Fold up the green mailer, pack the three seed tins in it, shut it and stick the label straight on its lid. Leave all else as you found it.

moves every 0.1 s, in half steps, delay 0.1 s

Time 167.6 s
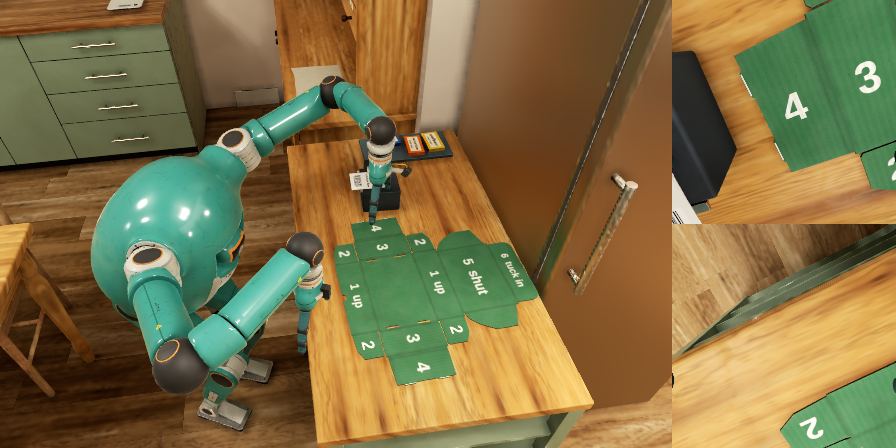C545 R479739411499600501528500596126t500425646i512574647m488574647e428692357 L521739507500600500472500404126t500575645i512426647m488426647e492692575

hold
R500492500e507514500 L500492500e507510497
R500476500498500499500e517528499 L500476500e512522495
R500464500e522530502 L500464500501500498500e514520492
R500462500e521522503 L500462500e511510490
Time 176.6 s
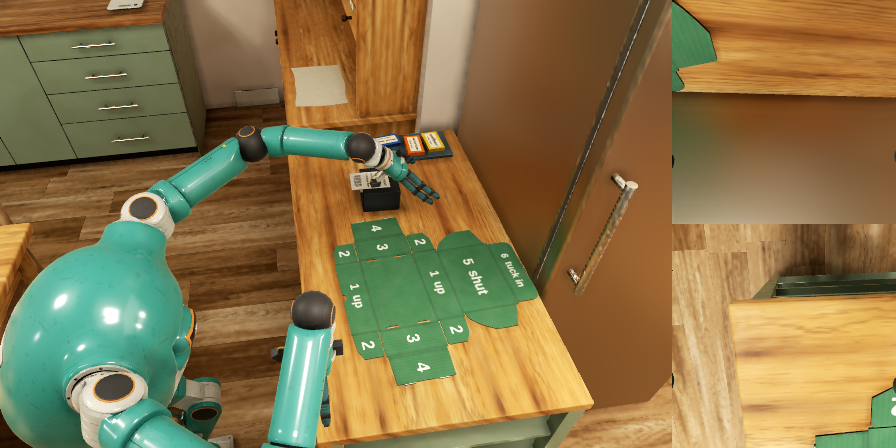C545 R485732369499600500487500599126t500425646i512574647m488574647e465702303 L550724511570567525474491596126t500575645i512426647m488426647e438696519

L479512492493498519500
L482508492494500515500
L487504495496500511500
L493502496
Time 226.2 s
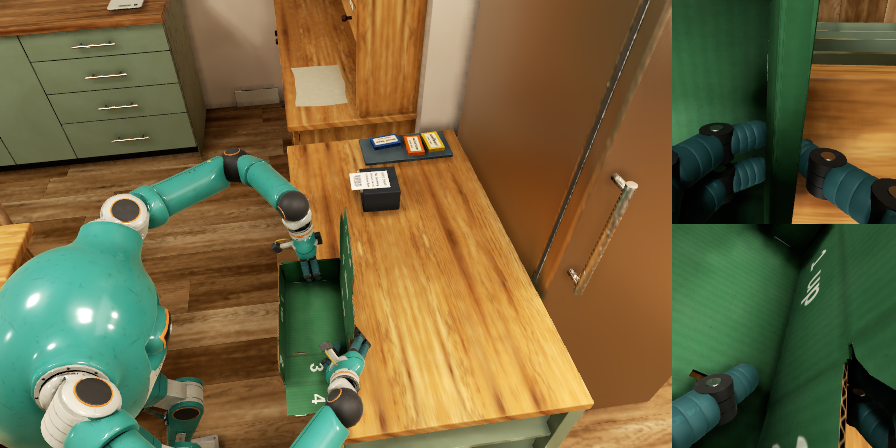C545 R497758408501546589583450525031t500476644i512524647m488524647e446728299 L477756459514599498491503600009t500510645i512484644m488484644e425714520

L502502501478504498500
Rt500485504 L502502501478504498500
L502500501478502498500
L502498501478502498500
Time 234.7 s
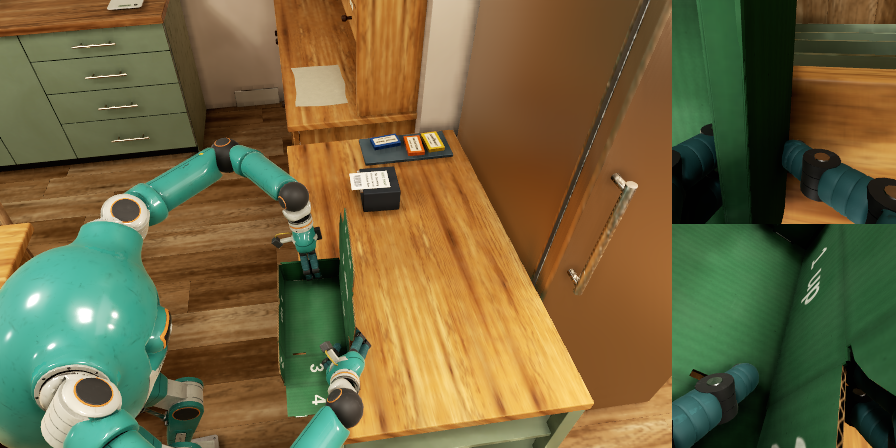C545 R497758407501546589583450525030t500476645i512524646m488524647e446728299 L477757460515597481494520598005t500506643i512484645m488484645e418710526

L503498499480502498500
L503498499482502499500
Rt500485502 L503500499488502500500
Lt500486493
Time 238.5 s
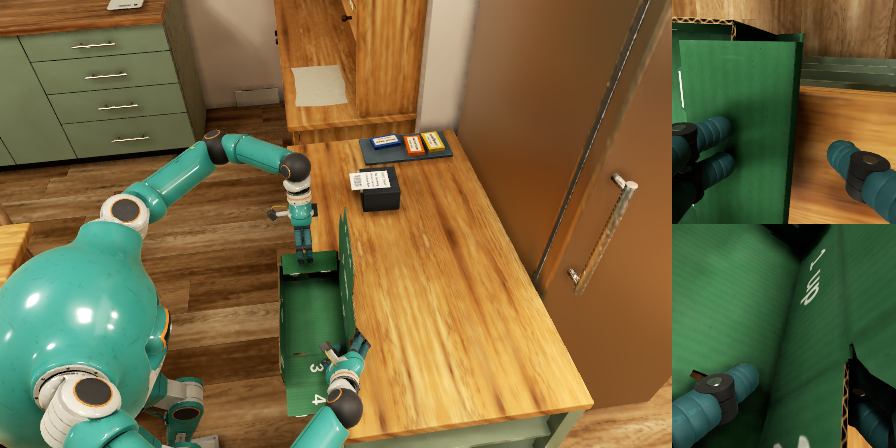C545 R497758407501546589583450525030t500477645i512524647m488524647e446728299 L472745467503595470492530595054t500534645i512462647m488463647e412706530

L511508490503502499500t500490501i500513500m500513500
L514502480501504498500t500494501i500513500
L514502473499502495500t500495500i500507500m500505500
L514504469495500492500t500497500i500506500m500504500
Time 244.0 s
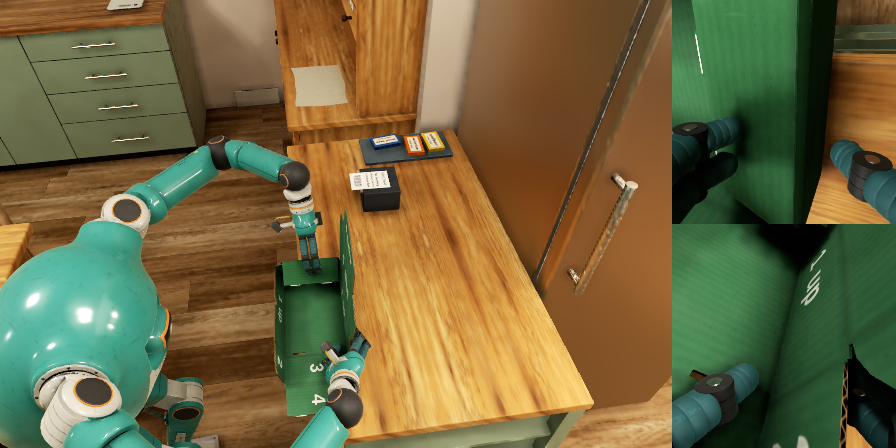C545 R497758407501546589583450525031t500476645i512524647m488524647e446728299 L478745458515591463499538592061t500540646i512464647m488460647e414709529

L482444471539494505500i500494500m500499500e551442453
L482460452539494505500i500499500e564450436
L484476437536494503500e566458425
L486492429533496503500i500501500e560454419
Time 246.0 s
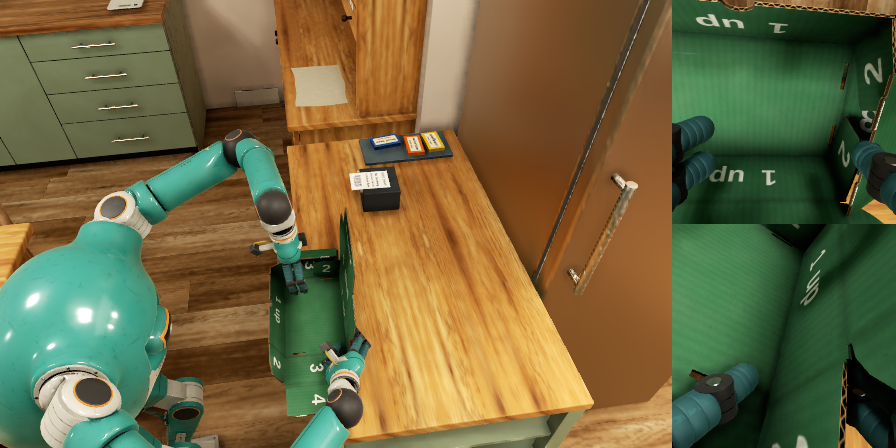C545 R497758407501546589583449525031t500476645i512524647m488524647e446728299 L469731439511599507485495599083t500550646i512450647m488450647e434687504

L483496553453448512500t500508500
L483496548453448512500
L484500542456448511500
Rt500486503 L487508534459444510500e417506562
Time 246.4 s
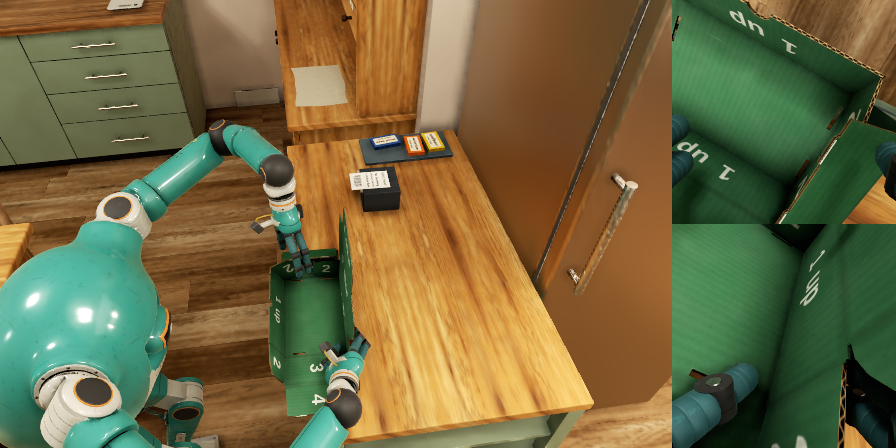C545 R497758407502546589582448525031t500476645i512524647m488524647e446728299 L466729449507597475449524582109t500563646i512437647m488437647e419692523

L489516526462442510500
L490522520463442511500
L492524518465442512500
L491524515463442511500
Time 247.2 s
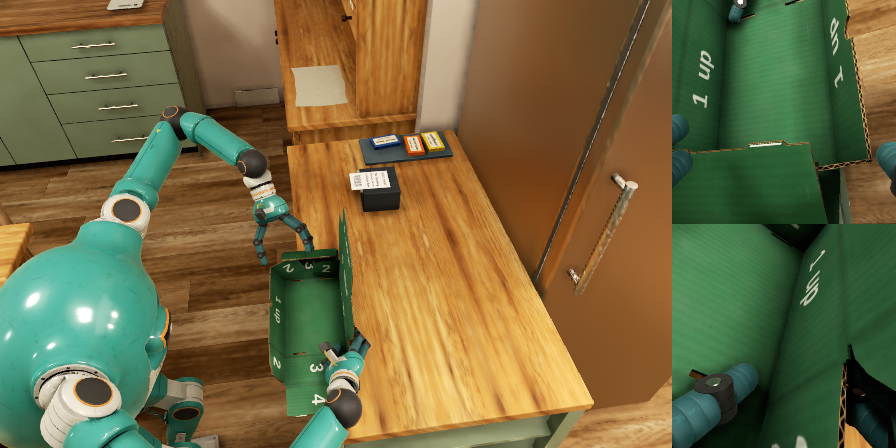C545 R497758407502546589582448525031t500476645i512524647m488524647e446728299 L461736458534574441407537493110t500564646i512437647m488437647e383692541

L498530503489490484500
L499532502494498478500
Rt500487503 L503530502496500479500
L520518502497502493500
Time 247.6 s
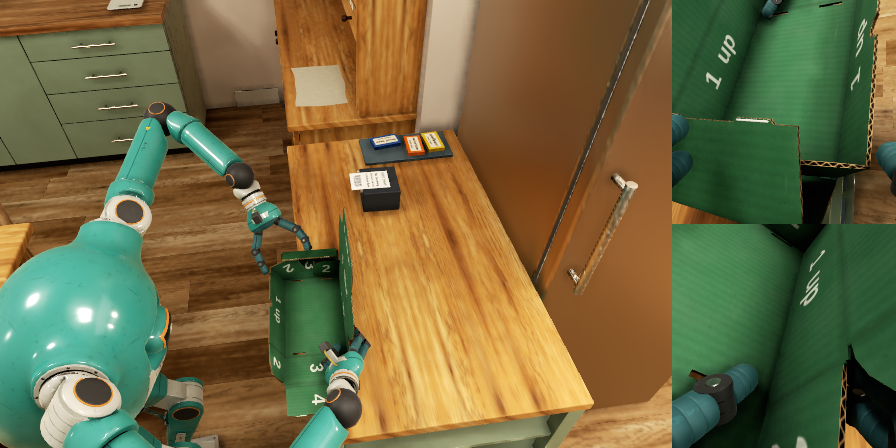C545 R497758407502546589582448525031t500476644i512524646m488524647e446728299 L460742460548563439413543475110t500564646i512437647m488437647e374689541

L537502504497502510500
L541496501501500514500
L538498499505500515500t500499500
L528502496509504517500
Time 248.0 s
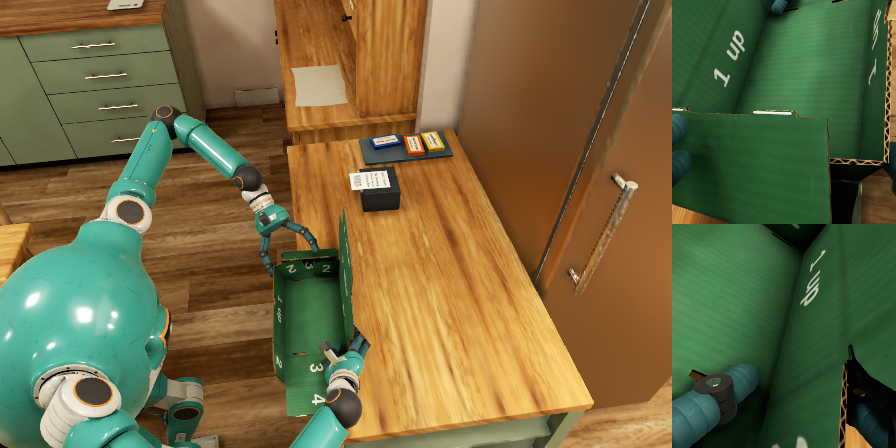C545 R497758407502546589582448525031t500476644i512524646m488524647e446728299 L465744460546563437412540475111t500565646i512437647m488437647e379693542

L517506494509510517500t500498500
Rt500486504i500498500 L510506492509514517500
L508504491508514514500t500497500e539506489
L507504492507512511500
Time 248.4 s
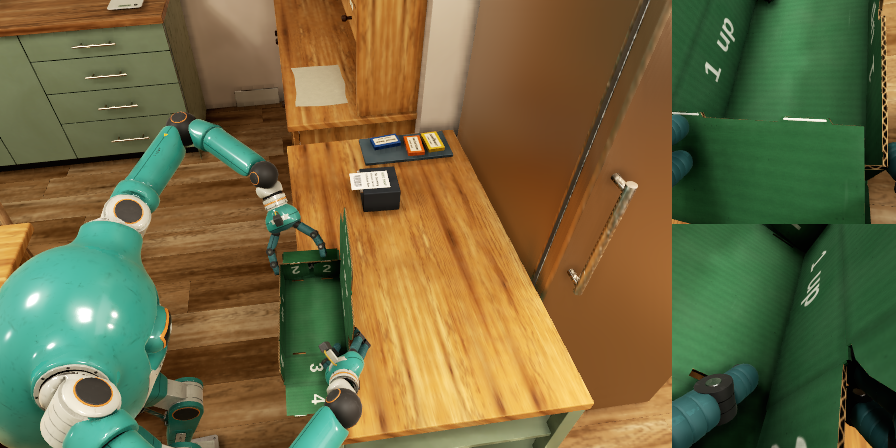C545 R497758407502546589582448525031t500476645i512524646m488524647e446728299 L469745459534572439406530484111t500566645i512437647m488437647e389698540

L506506494504508509500
Rt500486503 L507510497504502509500t500497501
Ri500497500 L504512500504500509500
L503512502502500508500
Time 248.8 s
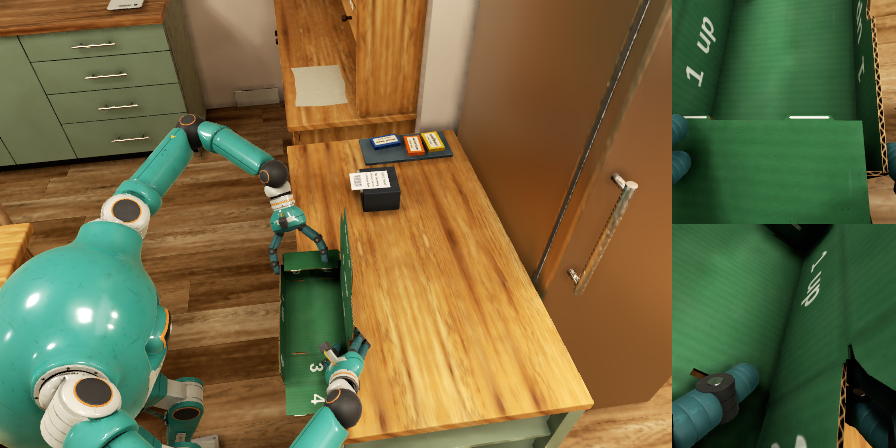C545 R497758407502546589582448525031t500477645i512524647m488524647e446728299 L470745458525576440404525491111t500564645i512437647m488436646e395698538

L503514502m500502501
Ri500497499 Lm500503501
Rt500486502
Lm500504502
L504516500500498504500
R500518500497500501500i500497499 L504518500499498502500m500505502
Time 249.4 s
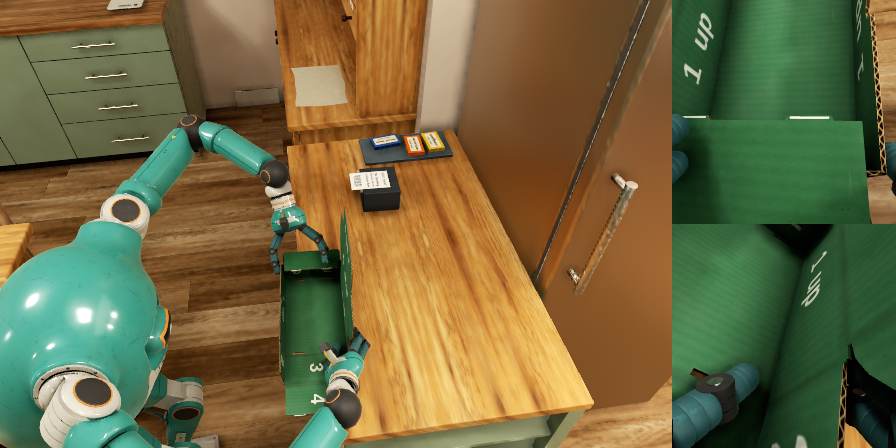C545 R497758407502546589582448524030t500477645i512524647m488524647e446728299 L470745458524577441403524491111t500564646i512437647m488435646e396698538

R504500500497506510500t500485503 L503520502499500502500
R508484498498514520500 L503520502501500503500
R507482476500518528500t500488502i500499500 Lm500505502
R505488449502518532500t500500499i500501501 Lm500506502
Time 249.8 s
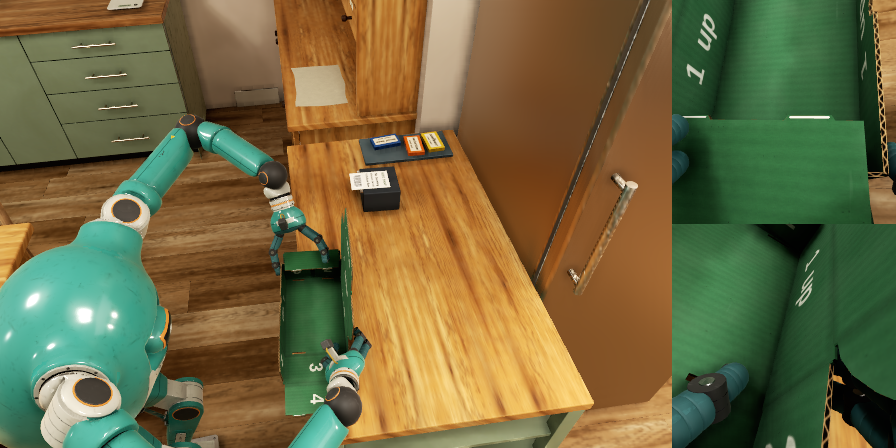C545 R497757407503547588586454521039t500466647i512522646m488524647e446726299 L470746458527576441404528491111t500564645i512437647m488435646e395698538

R501496431503516527500t500509499i500502501 L500516500m500507502
R500498421500510519500t500511498i500502500 Lm500508502
R503500416500500504500e463486460 Lm500509502
R508502416498490487500e468490467 Lt500499500
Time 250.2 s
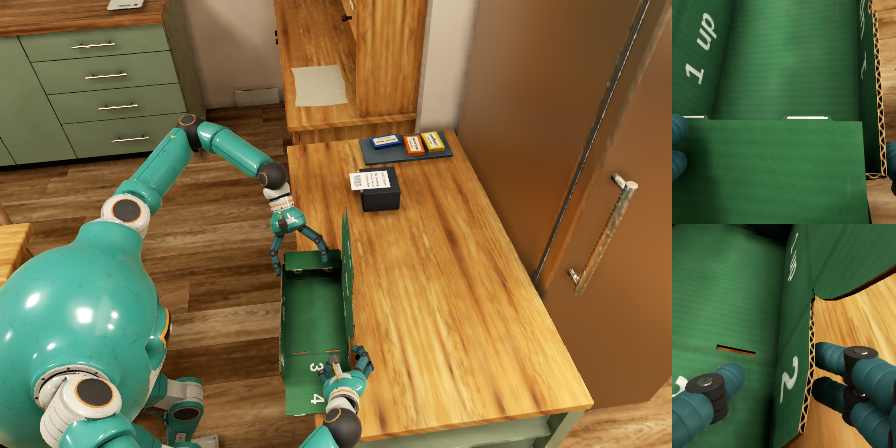C545 R497755393504547588595472510036t500470647i512523647m488524647e440723290 L470746458528576441404528491111t500563646i512437647m488434646e394698538

R512502433494480471500 Lm500510502
R515504455488470458500t500501500
R518504474482464452500 Lm500511503
R520502486480460448500 Lt500499501
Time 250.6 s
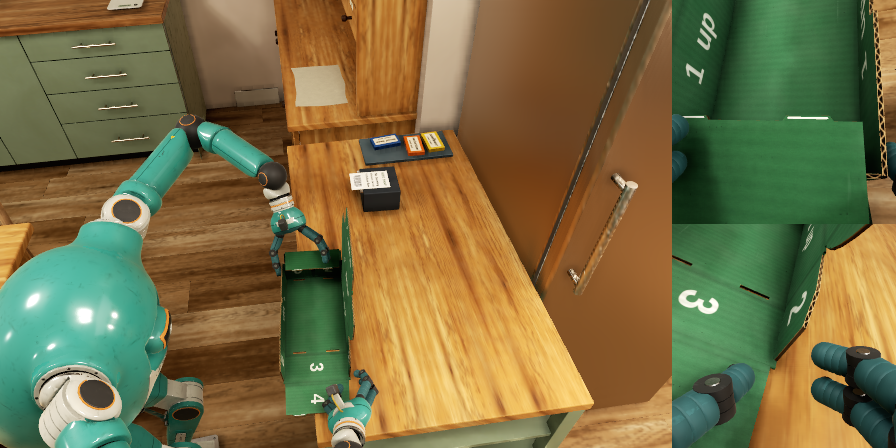C545 R499755378502550586586455525033t500474646i512524646m488524647e436722286 L470746458528576441404528491111t500564645i512437647m488434646e395698538

R520502491478458447500 Lm500512503
R517502491479462450500
R510502494486476469500 Lm500513502
Lt500499500
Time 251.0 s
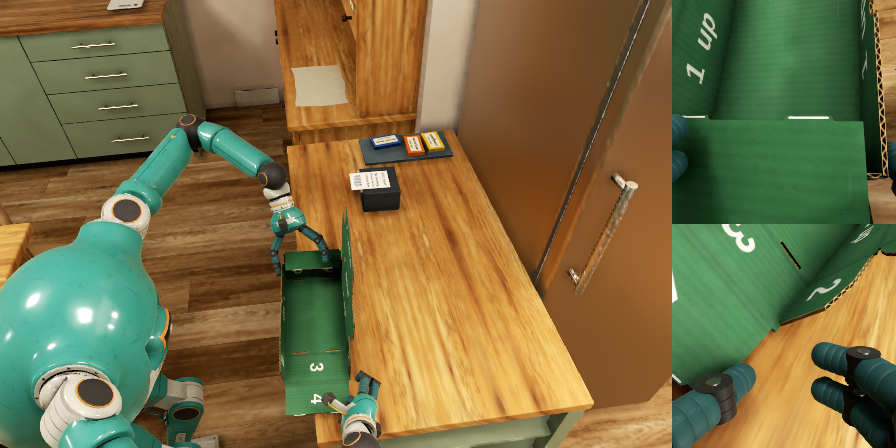C545 R503756376499563578552434554032t500475646i512524646m488524647e440721290 L470746458528576441404528491111t500564646i512437647m488435646e395698538

Lm500514502
hold
R504502505499496497500t500504500i500496500m500495500e502492501 Lm500514503
R513502517494478483500t500511500i500489500m500489500 Lt500498500
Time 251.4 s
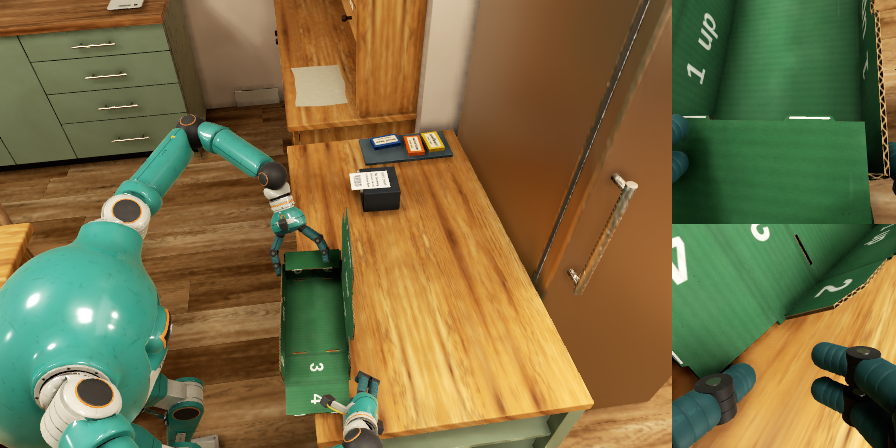C545 R503756375499564576546433557032t500475646i512524646m488524647e441721290 L470746458528576441404528491112t500565646i512437647m488435646e395698538

R523502532488460470500t500506498i500496499m500495498 Lm500515503
R526502543483452462500t500502500i500498500m500497500
R523504544485454463500t500501500i500499500m500498500 Lm500516503
R506502548491470476500t500511497i500492498m500492498
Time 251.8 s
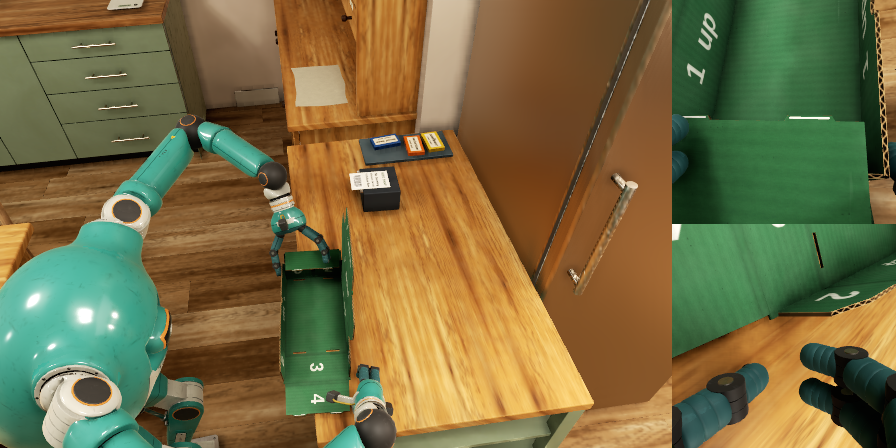C545 R507756381494571571517431570018t500482645i512518646m488517646e448721299 L470746458528576441404528491112t500565645i512437647m488435646e395698538

R488502548496490491500t500502500i500498500m500497500 Lm500517504
R459500529498502496500t500502500i500498500m500498500
R434500510499508495500t500508497i500493498m500493498e464488446 Lt500497501
R424500511499518486500t500501500i500499500m500499500 Lm500517503
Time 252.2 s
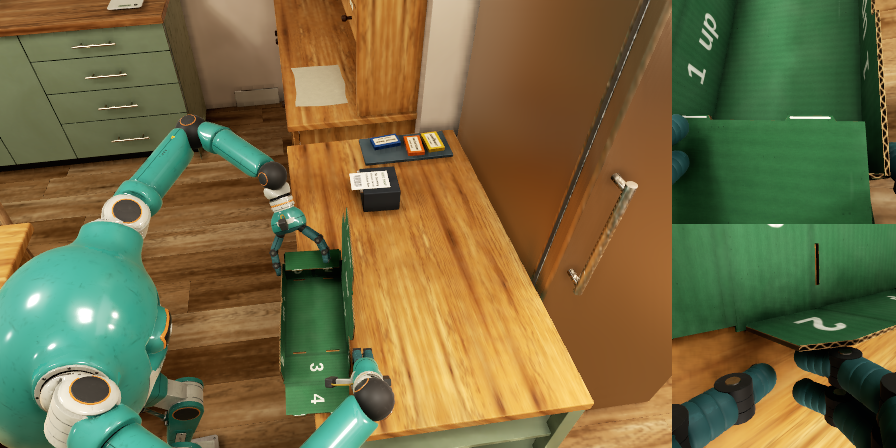C545 R504757390494575566499433575011t500486644i512514646m488513646e451721303 L470746458528576441405528491111t500565645i512437647m488436646e394698538

R424500527500524481500t500507497i500494498m500494498
R438502549499526478500t500495503i500502502m500504502 Lm500518503
R457502568498528476500i500503502
R481502575496530475500i500505503
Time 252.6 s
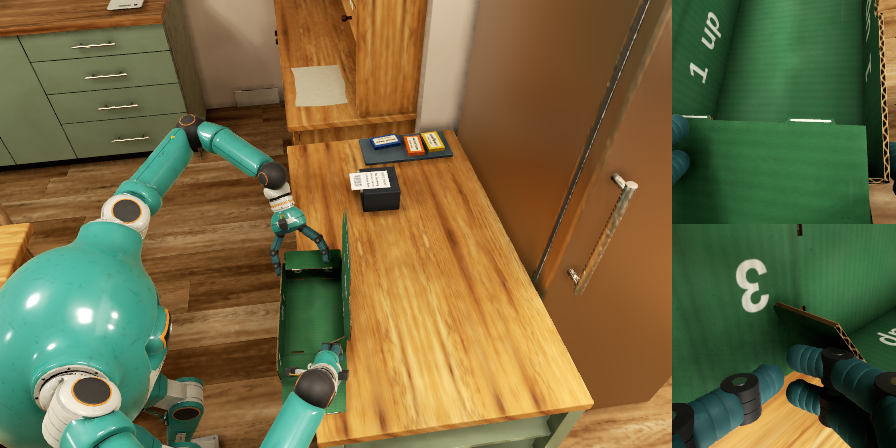C545 R489756395515575565503434575001t500491643i512509645m488508645e443717292 L470746458528576441405528491111t500565645i512437647m488435647e395698538

R503500574496530475500i500504502
R523498563497522482500i500501500 Lt500496501m500519503
R534498548498512492500m500503501
R525500524499504497500
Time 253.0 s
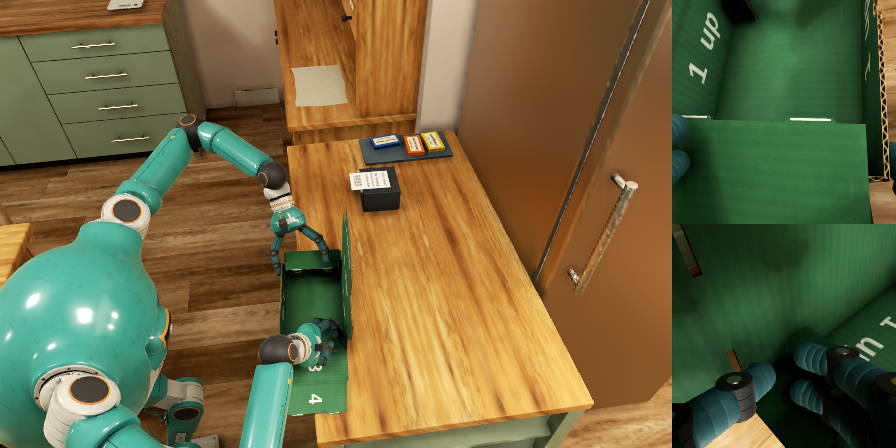C545 R488756410539572558506436576009t500486646i512514647m488511646e451720303 L470746458528576441405528491111t500565646i512437647m488436647e395698538

R510500503m500504501 Lm500520503
R490490482502498501500 Lm500520502
R478476466501496503500 Lt500497500
R481462461500492507500
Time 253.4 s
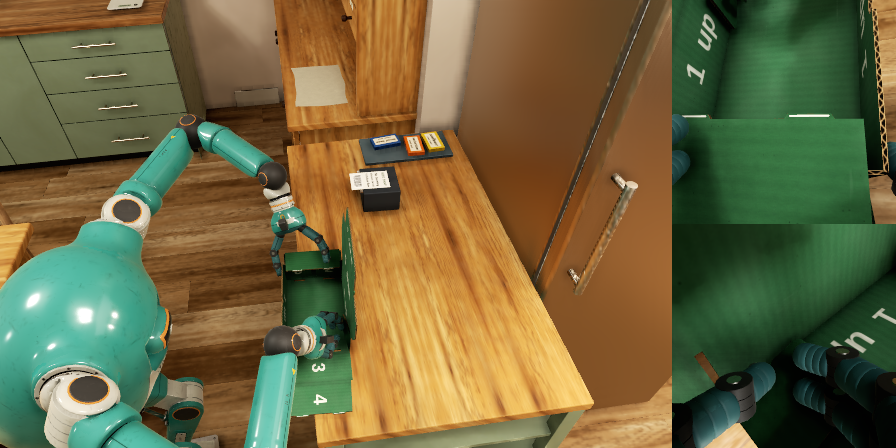C545 R490755412541571557507435576010t500486646i512513647m488513647e452721305 L470746458529576441405528490111t500564646i512437647m488436647e394698538

R485454463502486513500
R461456463504478516500 Lm500521503
R428466464504472521500m500499500
R412474464502470520500 Lt500496501
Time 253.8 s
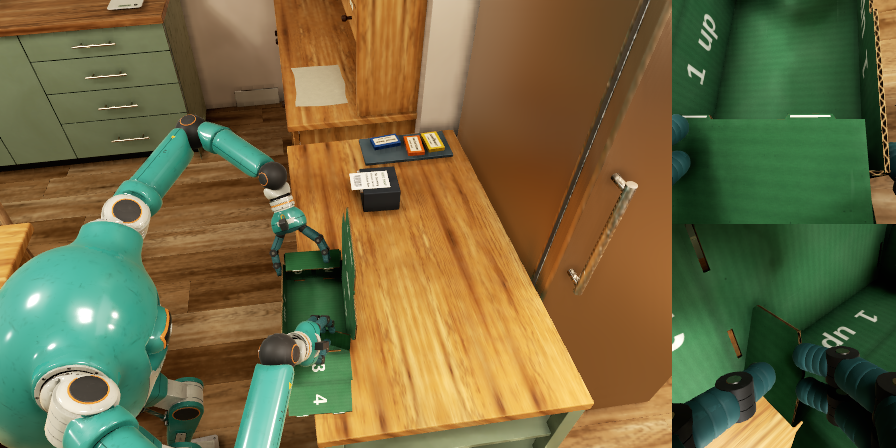C545 R484746404529573562504434575011t500486646i512513647m488514647e447713296 L471746458529576441405528490111t500565645i512437647m488436646e395698538

R410478463502472520500e457468456
R410488460501480514500
R410500456499486509500 Lm500521503
R424522460 Lm500522503
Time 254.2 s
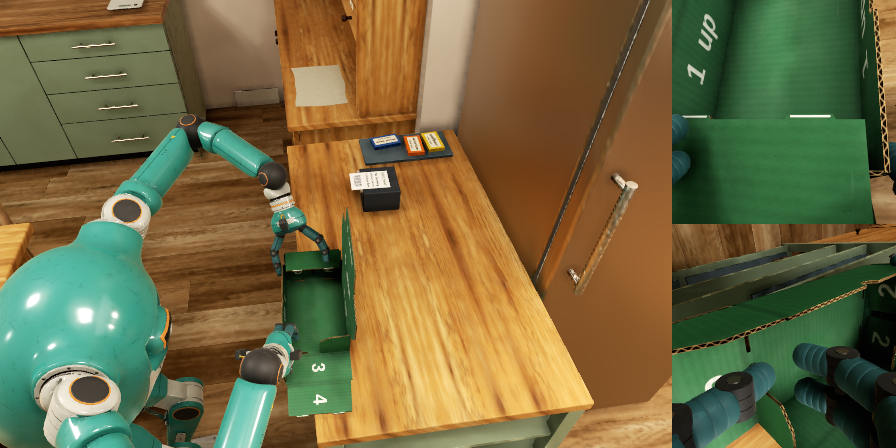C545 R464740395508574567498433574010t500486646i512513647m488513647e437706285 L471746458529576441405528490111t500564645i512437647m488436646e395698538

R444542469501498503500
R480568483 Lt500496501
R510584494
R545556499 Lm500523503
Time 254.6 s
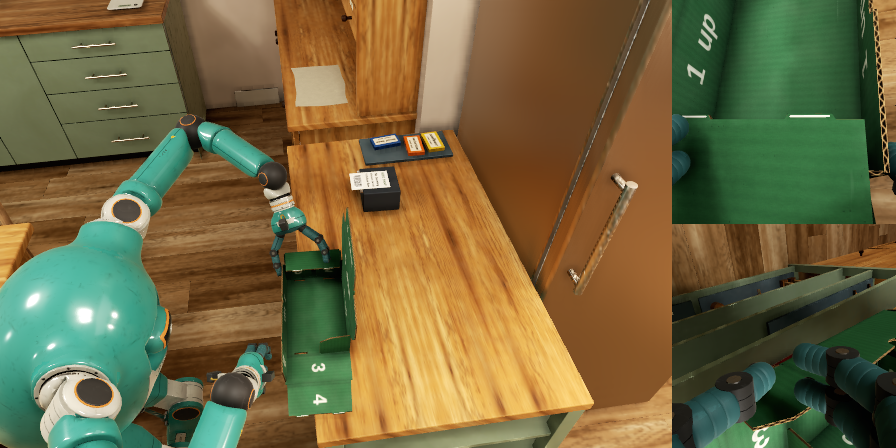C545 R452749388505574567497433574010t500486646i512513647m488513647e426704278 L470746458529576441405528490111t500564645i512437647m488436646e395698538

R569518501499500502500
R577498515500498504500e543526530
R573496534500498507500 Lm500523503
R556496554499500509500
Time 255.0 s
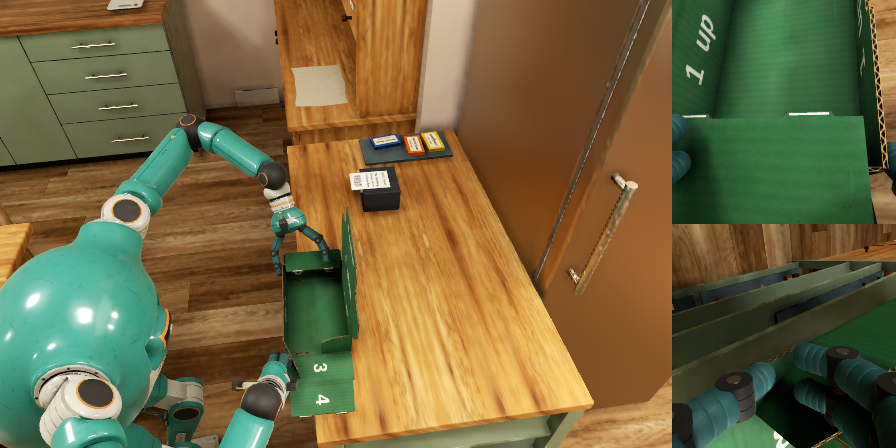C545 R464756389502574567498433574010t500486646i512513647m488513647e432711282 L470746457529576441405528490110t500564646i512437647m488436646e395698538

R535498570498500511500m500501500 Lm500523503
R512500574499498509500
R489502573499498509500 Lt500501500
R471502560
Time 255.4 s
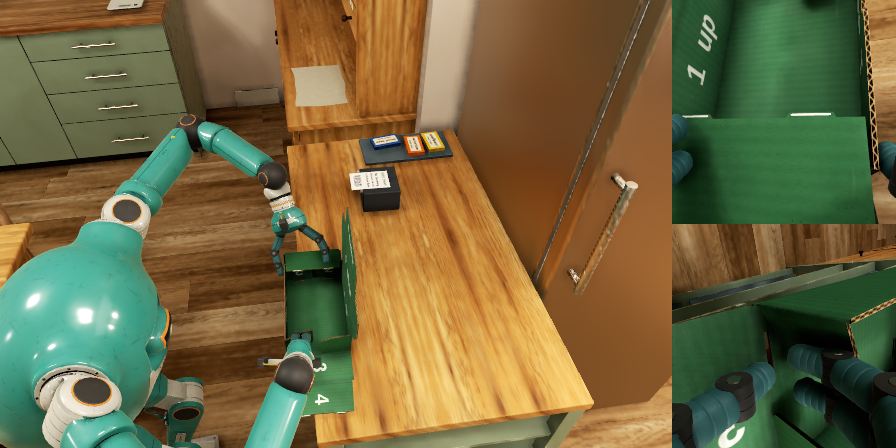C545 R472756403496574567502433574009t500486646i512510646m488513647e445718295 L471746458529576441405529490108t500562646i512437647m488437647e395698538

R464502541i500503501
R476502521i500503501 Lt500499500
R492498505502500501500
R518486485e494484490 L496518500499500509500
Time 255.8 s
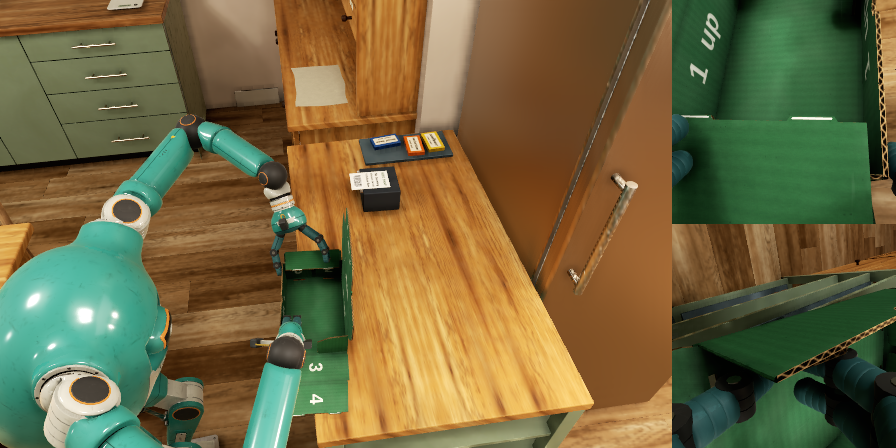C545 R466756412494574567503433575010t500486646i512512646m488513647e449720301 L471746458528576441405529491111t500565646i512437647m488437647e395698538

R532470470500500500500 Lm500522503
R523450469499500497500
R501438475500498493500 Lt500497501
R474442482499496486500
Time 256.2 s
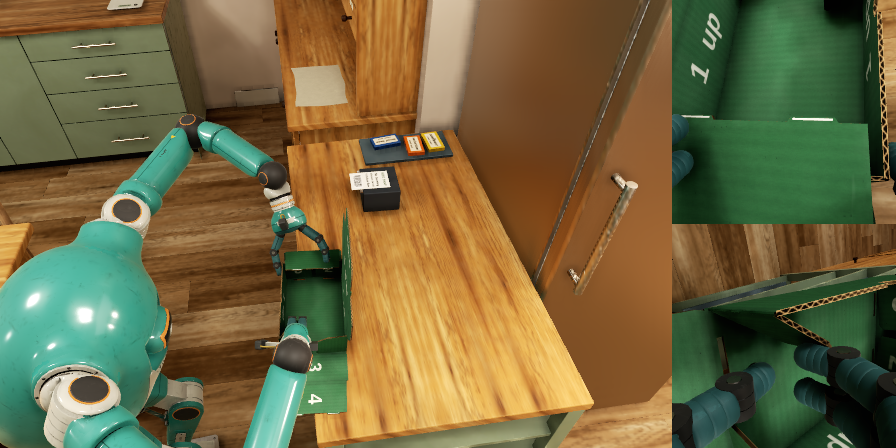C545 R470749407495574567503433574011t500486646i512514647m488513647e448716298 L471746458529576441405529491111t500565645i512437647m488438647e394698539

R456452488500494484500i500499500 Lm500521503
R468470495
R489490498499498497500
Lt500497500
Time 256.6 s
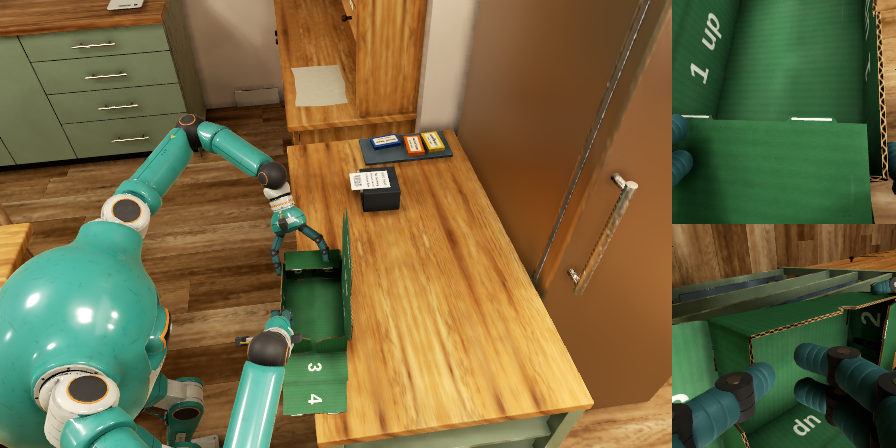C545 R463739404499574567494433574010t500486646i512514647m488513647e445709294 L470746458529576441405529491110t500565646i512437647m488437647e394698538

hold
hold
hold
R504496454503502502500t500493500i500506500m500506500
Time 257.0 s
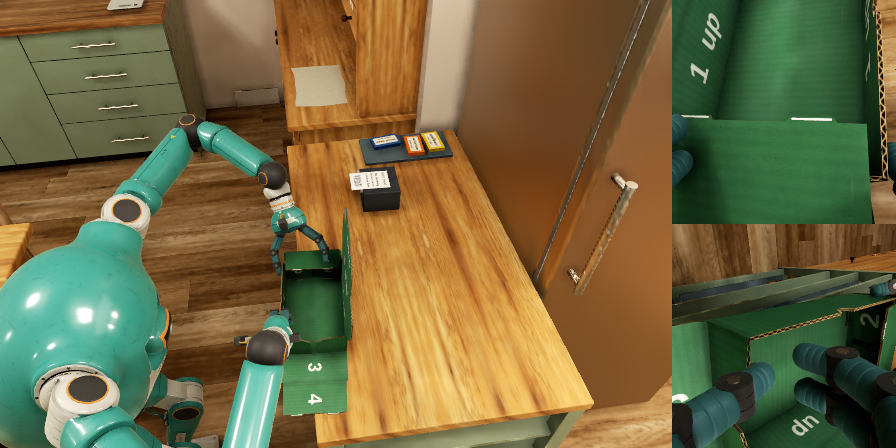C545 R463739404499574567494433574010t500486646i512513647m488513647e445709294 L471746458529576441405529491110t500564645i512437647m488437647e394698539

R505492405508504502500t500490500i500510500m500510500
R503502385516506500500
R502516394525506501500e369444415 Lt500496501
R503526413528506503500e388436445 Lm500521502
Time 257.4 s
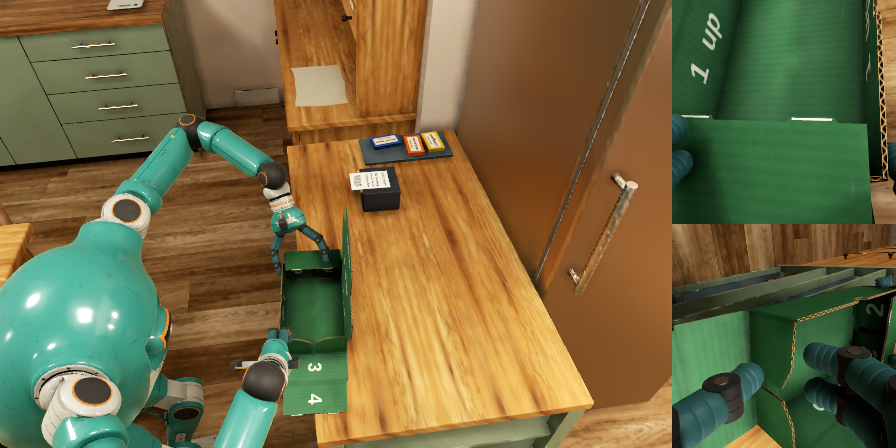C545 R464738388501570572496428570026t500478646i512521647m488521647e429705280 L471746458529576441405529491110t500564645i512437647m488437647e394698539

R504530430530506501500
R504532439528506500500
R504528454521504501500
R502522478513502501500e488500497
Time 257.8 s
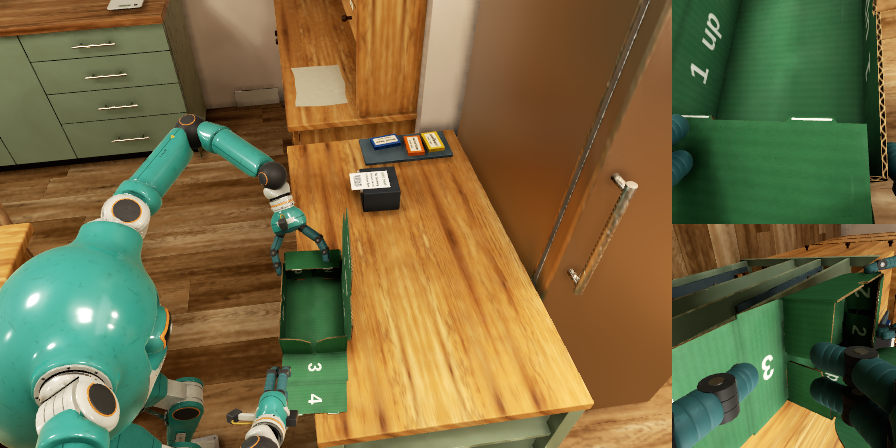C545 R465744371505553584501415553030t500476646i512523647m488523647e410692272 L471746458529576441405529491110t500564645i512437647m488437647e394698538

R499516490509500501500e491522492 Lm500521502
R497514489507502500500e487526490
R500512488507502500500e487526490
R500514488507502500500e489526491
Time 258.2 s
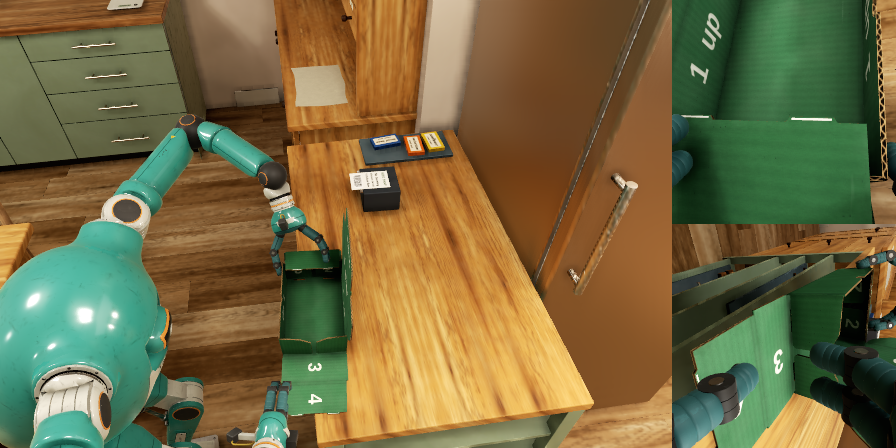C545 R465747367507546588501411546030t500476646i512523647m488523647e407694270 L471746458529576441405529491110t500564645i512437647m488437647e394698539

R500514488506502501500e487528490 Lm500520503
R500512488506502501500 Lt500497502
R500514488506502501500
R501514491507500500500 Lt500497501
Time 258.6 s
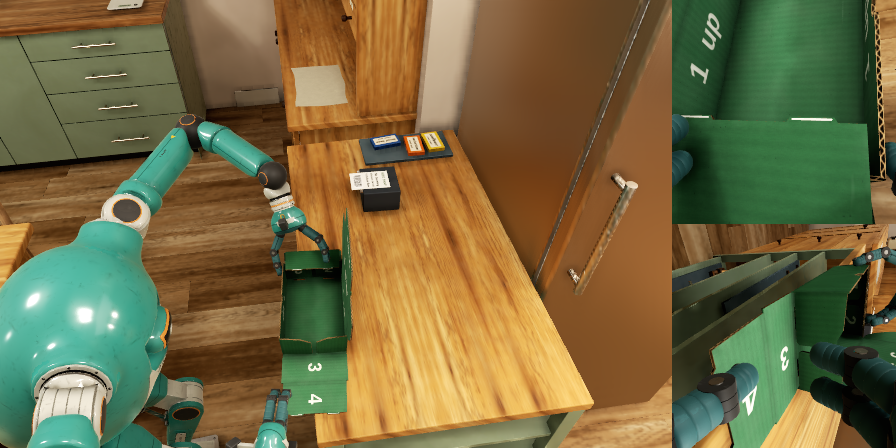C545 R465750364509542590502409542030t500476646i512523647m488523647e404700268 L470746458529576441405529491110t500564646i512437647m488437647e394698539

R501514491507500500500
R502512489507502500500e485538494
R500524484509504501500e476556490 Le509512501
R495556476519506500500e456616492
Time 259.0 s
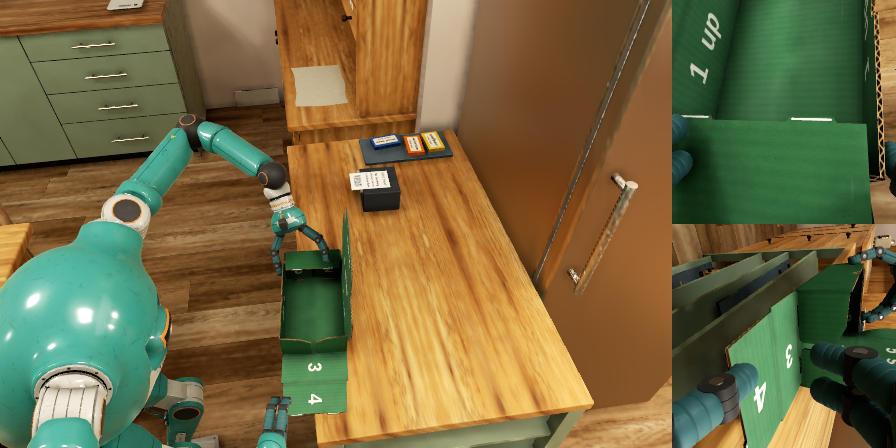C545 R465752362510537592502407537030t500476646i512523647m488523647e402707267 L471746458529576441405529491109t500564646i512437647m488437647e394699539

R492584479524508498500e440658504 Lt500498500
R490592501522508499500e447658522
R493576531515506498500e465630535 Lt500498500
R498550562510504499500e488600539 Lm500520502
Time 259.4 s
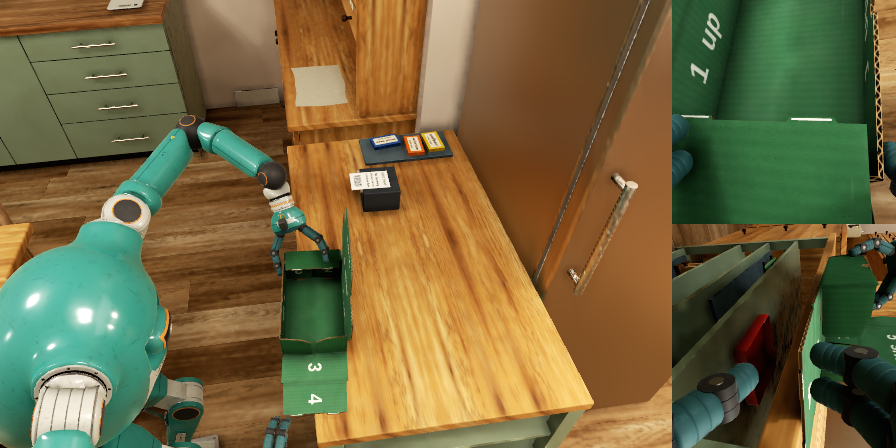C545 R463768359515523596504403522030t500476646i512523647m488523647e391736268 L470746458529576441405529490109t500563646i512437647m488437647e394699539

R499520572 Lt500499500
R500472551493498500500
R503438527486494501500
R506426517482492503500
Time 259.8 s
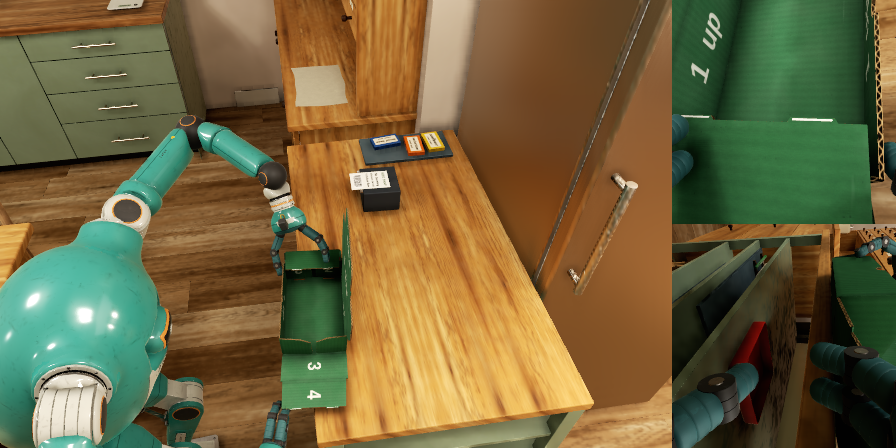C545 R462771371516520597503402519030t500476646i512523647m488523647e393748273 L471746458529576441405529491109t500564646i512437647m488438647e394699539

R511426521480490502500e565406485
R520430528480490502500e574410497 Lm500519502
R530438536482492503500e577428511
R537446540483492501500 Lm500519503
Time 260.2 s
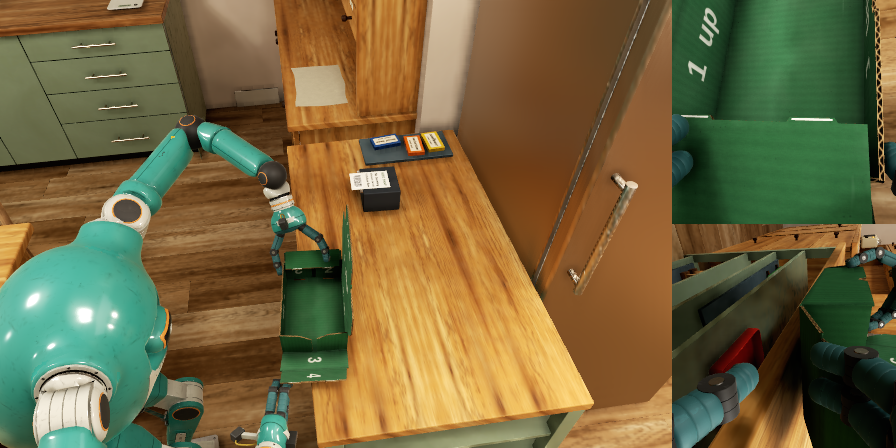C545 R465756376509533594503406533029t500476646i512523647m488522647e406729270 L471746458529576442405529490109t500564646i512437647m488438646e394699539

R541452545481492500500 Lt500499500
R540460547484492500500
R539470549489494498500
R536480545496494495500
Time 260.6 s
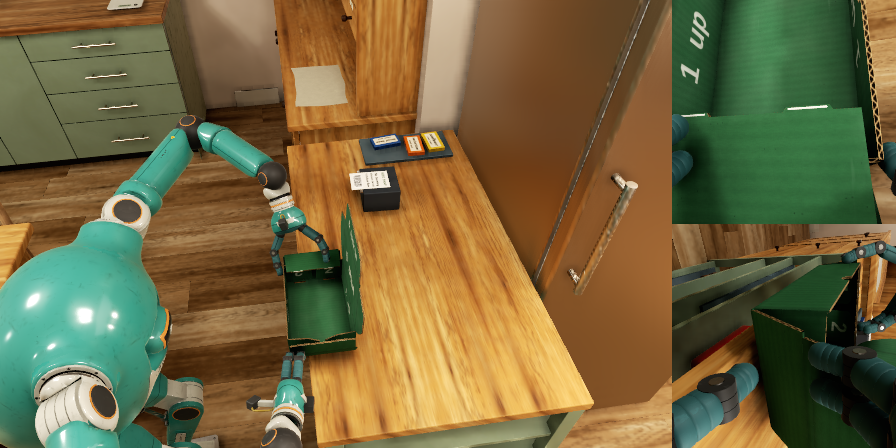C545 R472745386502545589501411545029t500476646i512522646m488523647e423721276 L471746458529576441405529490109t500564645i512437647m488437647e394699539

R534486544497494493500 L497518498m500518503
R532490540498496492500i500502500
R529494541494498490500
R527502541486500489500i500503501e542484534
